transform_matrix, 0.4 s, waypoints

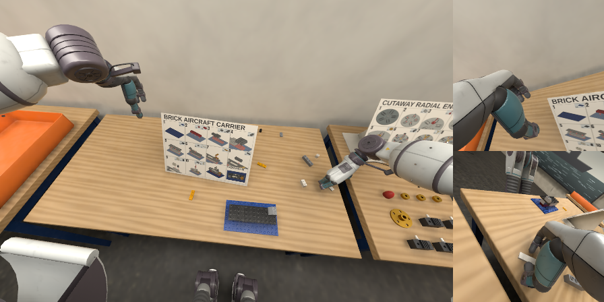R 524 -440 0, 0 0 -100, -49 87 0, 13, tips 24 35 133, 26 82 135, 9 54 93. L 589 386 350, 0 0 -100, -93 -36 0, 69, tips 21 -13 153, 30 -103 155, 6 -102 154. Base. Camera 150 9 733, 58 7 -81, 12 -99 0
right matrix: -0.871 -0.491 -0.002 0.524 -0.491 0.871 -0.003 -0.440 0.003 -0.002 -1.000 0.000; gripper: 0.013; thumb: 0.024 0.035 0.133; index: 0.026 0.082 0.135; middle: 0.009 0.054 0.093
left matrix: 0.356 -0.935 -0.001 0.589 -0.935 -0.356 0.002 0.386 -0.002 0.000 -1.000 0.350; gripper: 0.069; thumb: 0.021 -0.013 0.153; index: 0.030 -0.103 0.155; middle: 0.006 -0.102 0.154
base: 0.000 0.000 0.000

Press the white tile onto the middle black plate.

right matrix: -0.871 -0.491 0.000 0.524 -0.491 0.871 -0.004 -0.440 0.002 -0.003 -1.000 -0.001; gripper: 0.006; thumb: 0.024 0.039 0.133; index: 0.026 0.077 0.135
left matrix: 0.356 -0.934 -0.001 0.588 -0.934 -0.356 0.002 0.386 -0.002 0.000 -1.000 0.350; gripper: 0.068; thumb: 0.021 -0.014 0.153
